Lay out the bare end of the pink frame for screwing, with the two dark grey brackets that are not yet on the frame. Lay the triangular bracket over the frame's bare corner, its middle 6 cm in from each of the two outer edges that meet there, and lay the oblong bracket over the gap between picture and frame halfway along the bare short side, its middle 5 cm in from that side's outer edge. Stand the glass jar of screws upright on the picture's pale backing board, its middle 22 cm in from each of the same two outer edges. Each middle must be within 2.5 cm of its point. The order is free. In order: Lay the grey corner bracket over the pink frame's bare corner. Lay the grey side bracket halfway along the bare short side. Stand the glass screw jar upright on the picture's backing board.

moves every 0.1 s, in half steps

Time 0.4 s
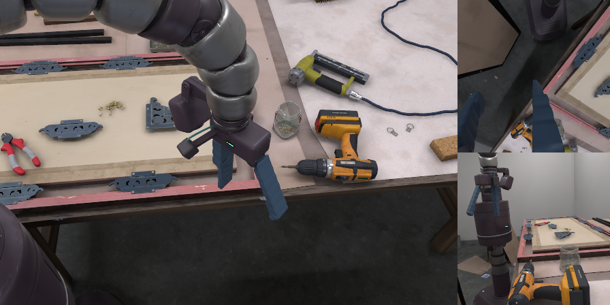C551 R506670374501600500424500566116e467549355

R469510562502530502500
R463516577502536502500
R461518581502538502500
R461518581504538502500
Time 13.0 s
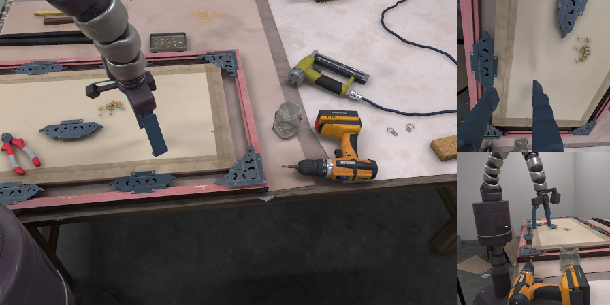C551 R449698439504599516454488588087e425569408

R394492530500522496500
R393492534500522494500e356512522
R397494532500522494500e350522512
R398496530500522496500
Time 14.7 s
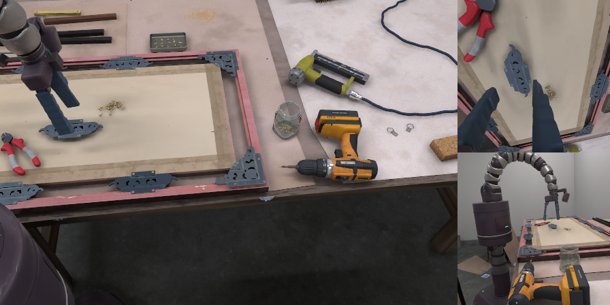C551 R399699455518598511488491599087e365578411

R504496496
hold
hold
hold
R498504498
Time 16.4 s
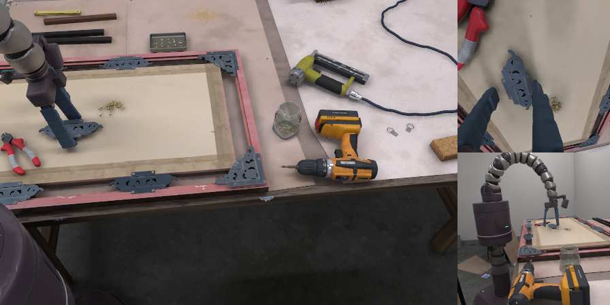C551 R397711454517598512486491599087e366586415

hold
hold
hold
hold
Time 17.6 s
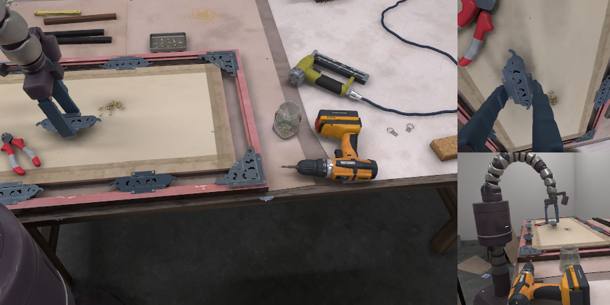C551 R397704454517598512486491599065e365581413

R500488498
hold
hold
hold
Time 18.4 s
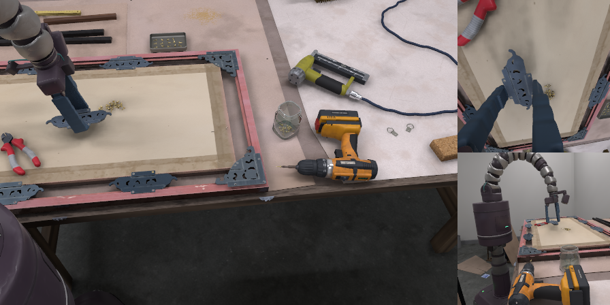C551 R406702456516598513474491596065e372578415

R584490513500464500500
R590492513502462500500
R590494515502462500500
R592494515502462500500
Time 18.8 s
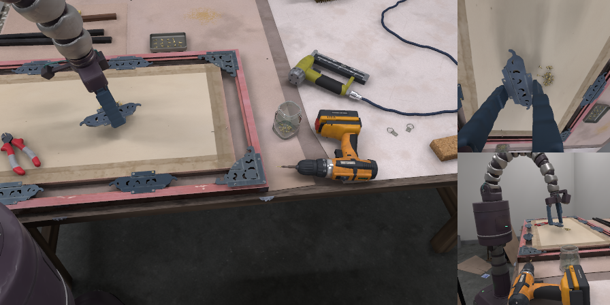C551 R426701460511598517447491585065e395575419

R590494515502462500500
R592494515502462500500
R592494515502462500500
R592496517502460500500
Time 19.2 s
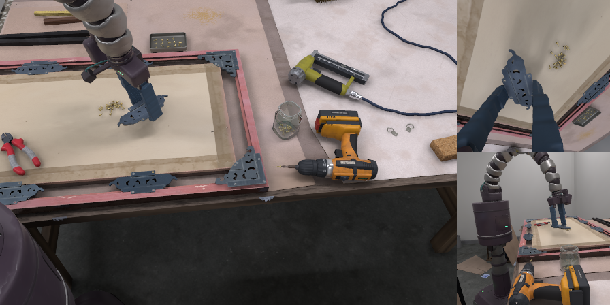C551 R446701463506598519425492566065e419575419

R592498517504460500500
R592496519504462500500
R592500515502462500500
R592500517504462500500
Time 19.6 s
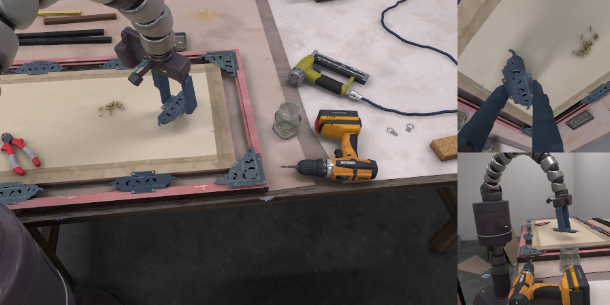C551 R467701467500598519409492540065e442580418

R592500517506464500500
R588502515504462500500
R590502517502462498500
R586506517504464498500
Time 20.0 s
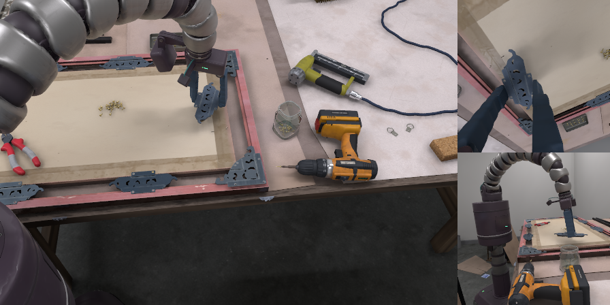C551 R487702470494598518401491513065e461589416

R572506515504470500500
R558504513506476500500e544556503
R552506513504478498500
R542508509502480496500
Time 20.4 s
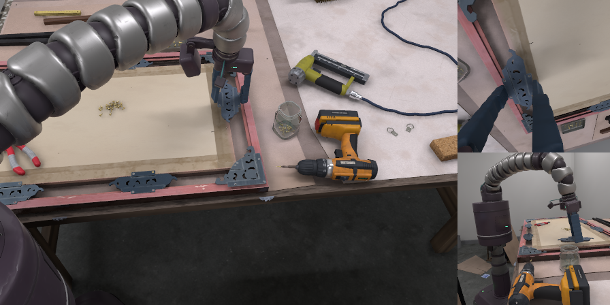C551 R500703472489598518401490494065e473603416

R532506508502484498500
R516504506502492500500
hold
hold
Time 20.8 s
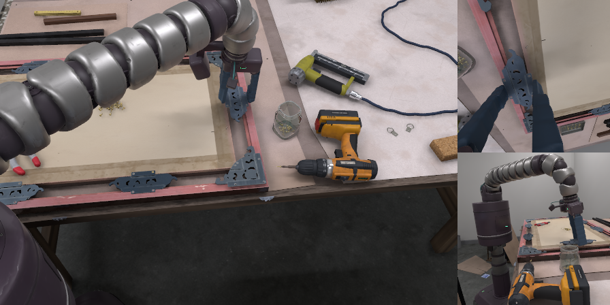C551 R504705473489598518401491488065e476612416

R494494498500500498500
R496498498
hold
R500500502500498500500
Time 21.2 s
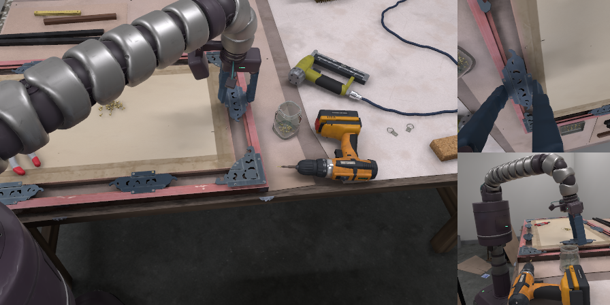C551 R504705473489598518401492488065e476611416

R498506500
R496514498
R498518498
R498520498
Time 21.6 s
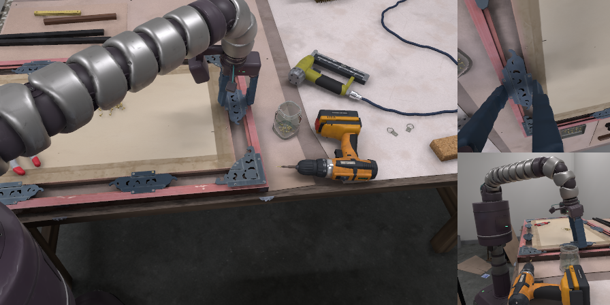C551 R504709473489598517401491487065e476614416

R498520498500498500500
R498512498
R498508498500500500510
hold
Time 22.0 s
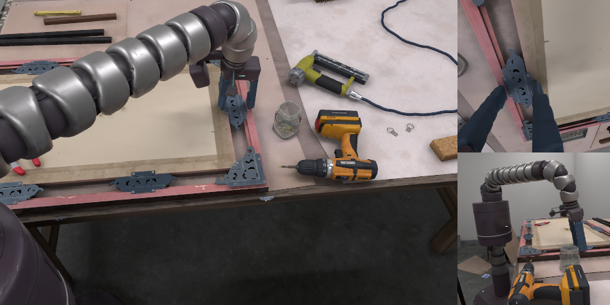C551 R504712473489598517401491487075e476618416

hold
hold
hold
hold
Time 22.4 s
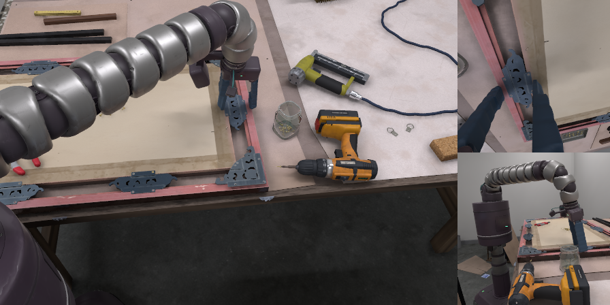C551 R504712473489598517401491487075e476618416

hold
hold
hold
hold
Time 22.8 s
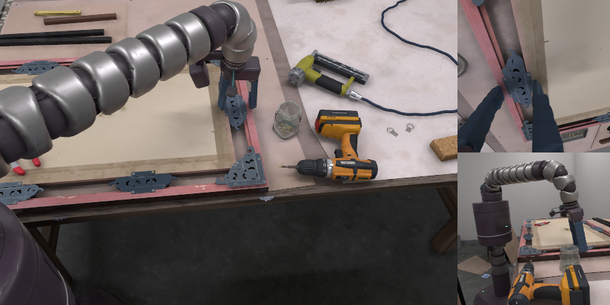C551 R504712473489598517401491487075e476618416

R496490498502500500512
R494478498502502500521
R502456496502508498500
R514438498502516498500
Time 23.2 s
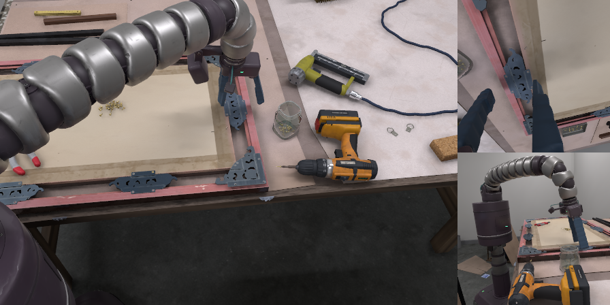C551 R504706473490598520401492491096e476611415

R526436492502526498500
R542436493504532496500
R552442491506536496500
R558452489506538496500
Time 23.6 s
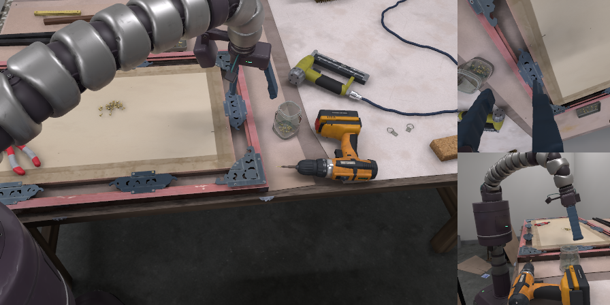C551 R514694471498597525401494516096e476599412

R562458487504538494500
R564466487504536494500
R570476485504538492500
R570486485504538492500
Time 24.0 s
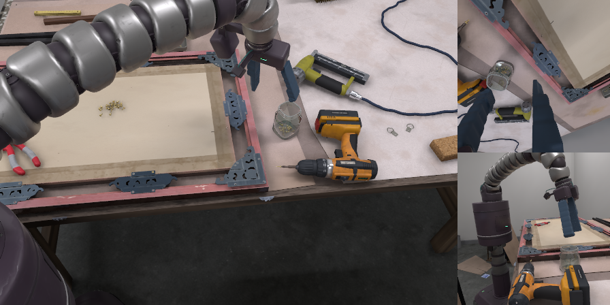C551 R529688468509596527410497543096e479597409

R568496487502536492500e504536504
R562508487502534492500e506544506
R542520491502524492500e498536506
R524516494502516492500e496520508
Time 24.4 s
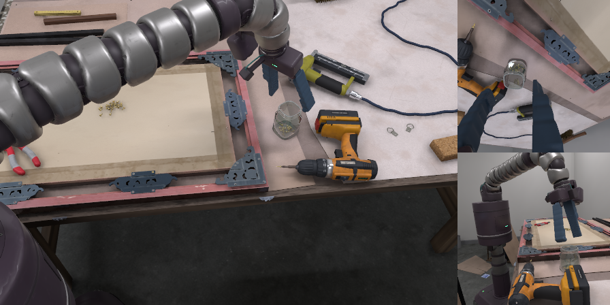C551 R541690466518595525421499561096e481605409

R510504500502508494500e496508506
hold
R498492500
hold
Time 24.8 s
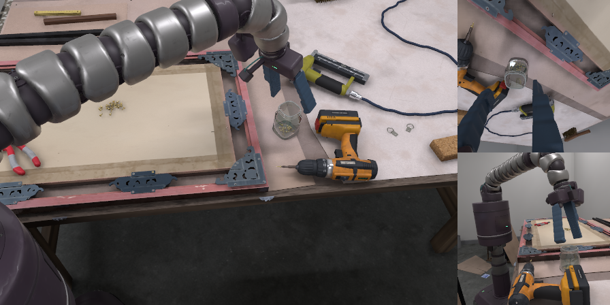C551 R541691465520595525422500563096e480605410

R498498500
R498506500
R500518498
R502534496
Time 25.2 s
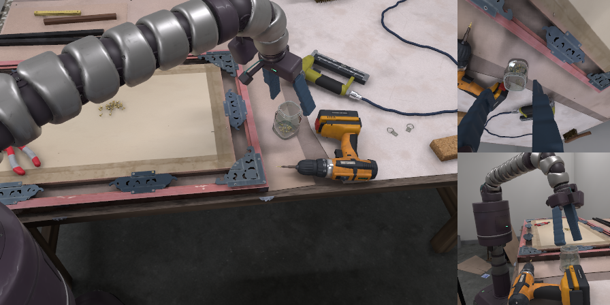C551 R542694465520595525422500563096e480607410

R502550496
R504560496
R504564494
R504552494
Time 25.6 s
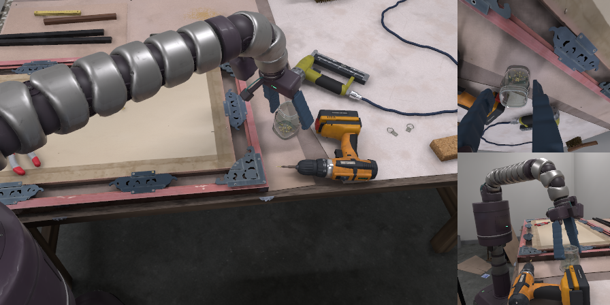C551 R543708465520595525422500563096e482617410

R504534494
R502520494
R500508496
hold
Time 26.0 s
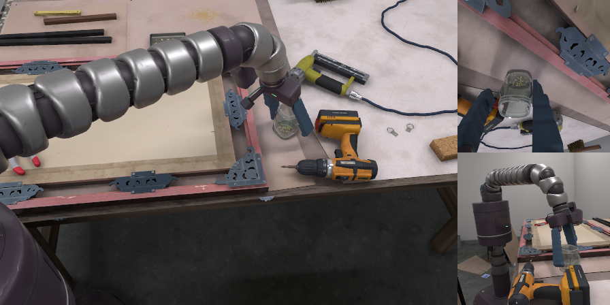C551 R544712464520595525422500563096e483622409

hold
hold
R498498498500500500461
hold
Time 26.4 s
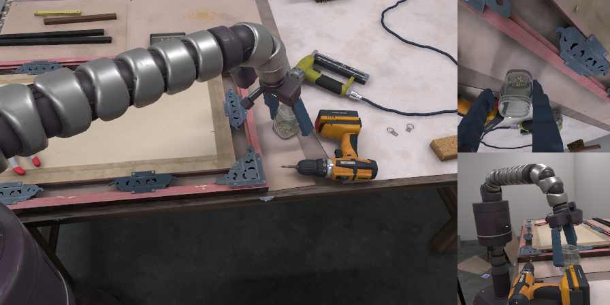C551 R544712464520595525422500563096e483621409

hold
hold
R498496500
hold
hold
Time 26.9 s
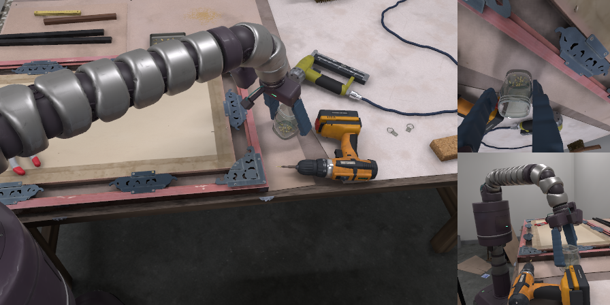C551 R544712464520595525422500563083e483622409

hold
hold
hold
hold
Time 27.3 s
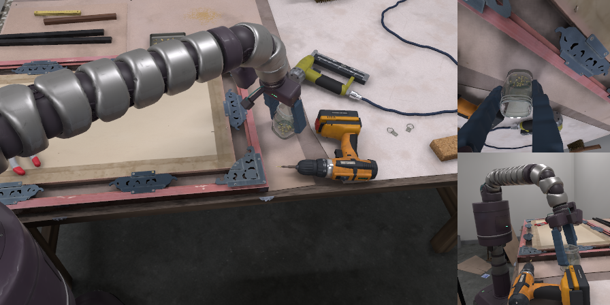C551 R544712464520595525422500563071e483622409

R498486500
R498474500
R498456498
R498448498
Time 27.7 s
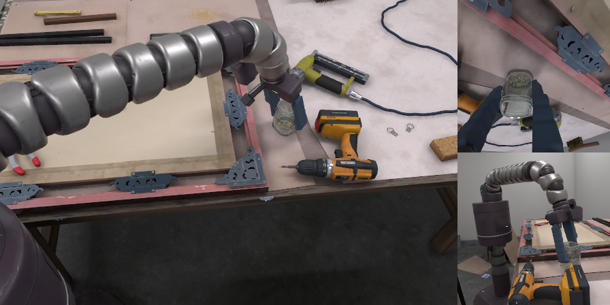C551 R544708464521594526422500563071e482617409

R498452498
R500464500
R498482498
hold
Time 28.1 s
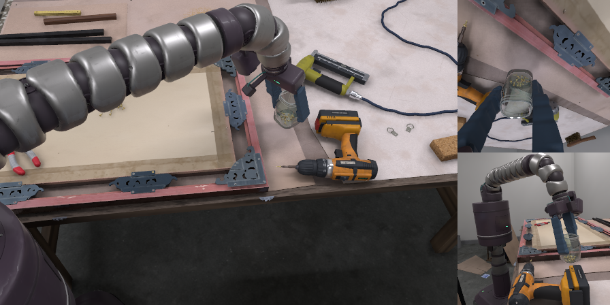C551 R544701464520595525422500563071e482613409

hold
R490490498
R480484498
R464476495e472462512
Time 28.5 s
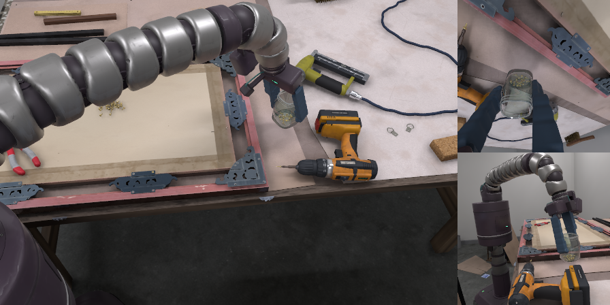C551 R542700464520594526422499563071e481608408

R450472493
R432470491496502498500e450438509
R416466493e442432503
R404476491
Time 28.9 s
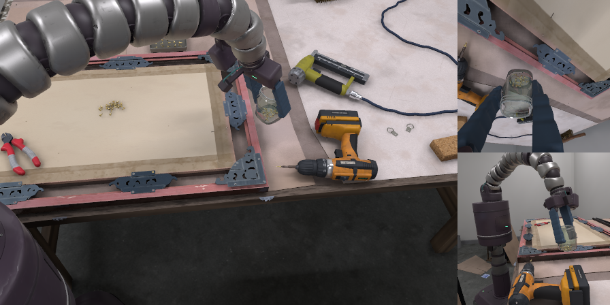C551 R528695463522594527423500563071e470593408

R402482488
R400488484
R402494482
R400498484
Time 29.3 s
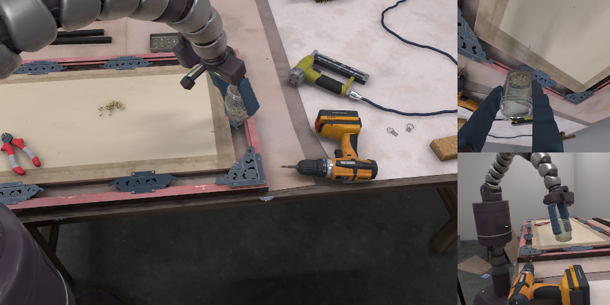C551 R506693461523594526423502564071e460580405

R400502486
R400506486
R400510486
R406516487
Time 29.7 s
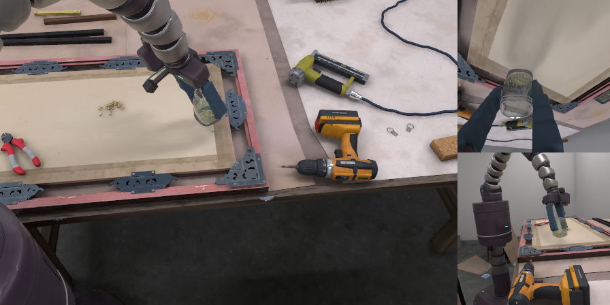C551 R484695459523594525423502564071e447574407

R414520491
R430526493
R444528495
R462526493
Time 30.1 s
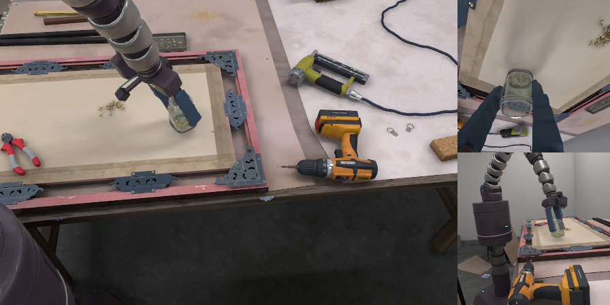C551 R468701457522594525423501563071e436575412

R478520496
R490512498
R498506498500500500516
hold
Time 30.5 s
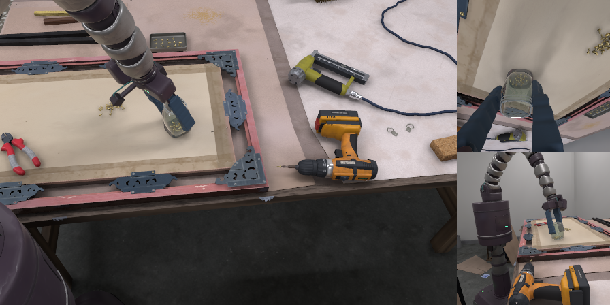C551 R465705457521594525423500563073e435578414

hold
hold
hold
hold
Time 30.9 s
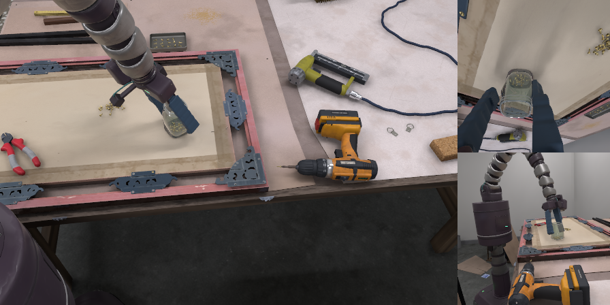C551 R465705457521594525423500563087e435578414

hold
hold
hold
R502496498
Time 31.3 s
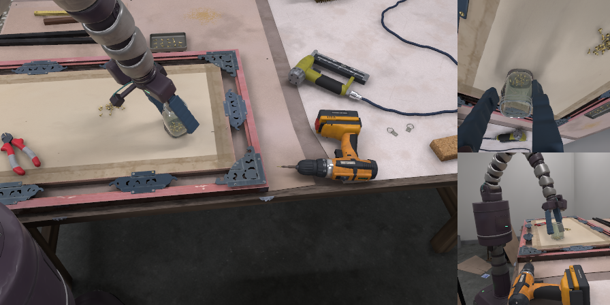C551 R465705457521594525423500563087e435578414

hold
hold
hold
hold
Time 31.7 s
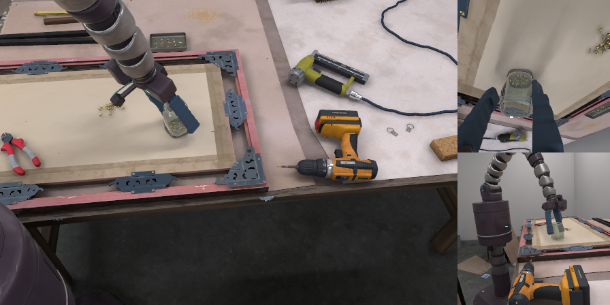C551 R466705457521594525423500563087e435578413

hold
hold
hold
R496492500500500500505
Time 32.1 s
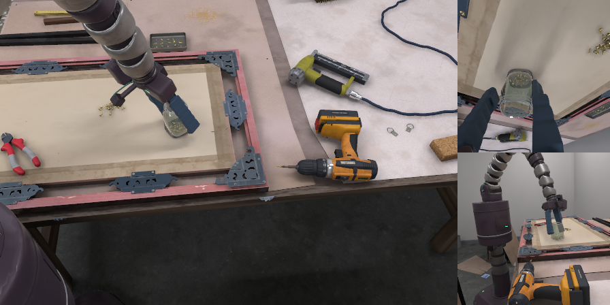C551 R466705457521594525423500563087e435578413

R494484502
R494462502
R494440504
R494420504
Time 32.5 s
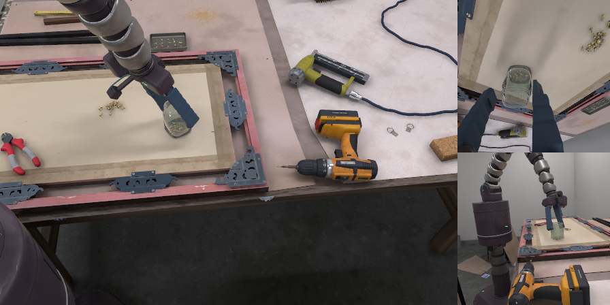C551 R464697458521594525423500563092e433572411

R496406502
R500396500
R500400500
R498424500
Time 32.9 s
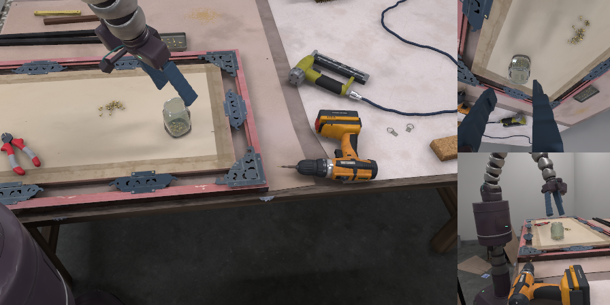C551 R464677458521594526423500563092e431557403

R498446500
R500474500
hold
R500496498
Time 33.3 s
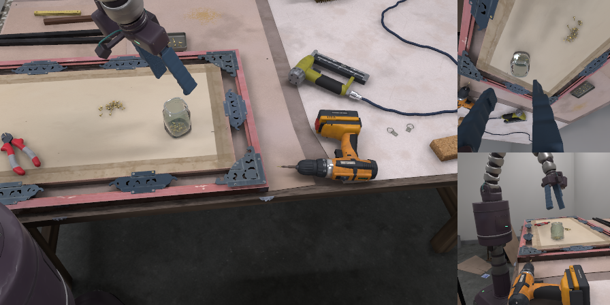C551 R464670458521594525423500563092e430553401

hold
hold
hold
hold
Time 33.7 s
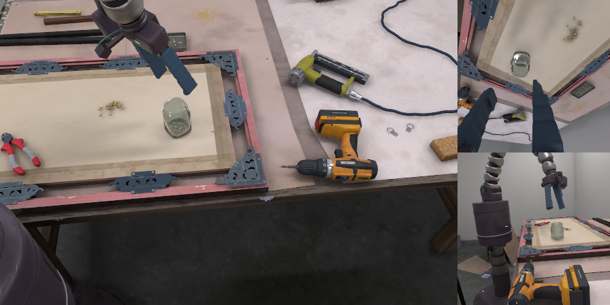C551 R464670458521594525423500563092e430553401

hold
hold
hold
hold
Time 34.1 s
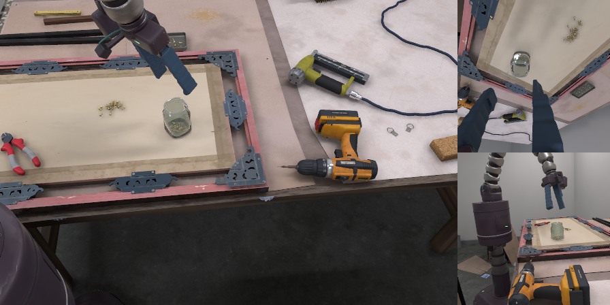C551 R464670458521594525423500563092e430553401

done
